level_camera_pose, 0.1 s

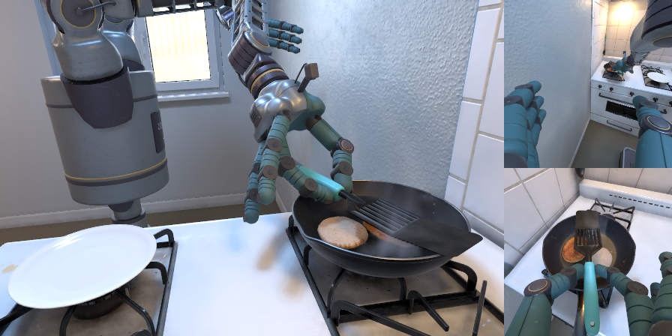R 133 229 525, 40 67 -63, -85 1 -53, 17, tips 0 -21 231, 37 155 214, 0 24 234, -37 155 214. L 73 -46 1284, 46 32 -83, -88 1 -48, 202, tips 0 120 232, 37 -117 234, 0 -117 234, -37 -117 234. Camera 1248, -2 34 94, 100 5 0
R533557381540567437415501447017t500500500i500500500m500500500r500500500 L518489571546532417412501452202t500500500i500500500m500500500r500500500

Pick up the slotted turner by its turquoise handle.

R533554382540567437415501447002t500512496i500490507m500480493r500490507
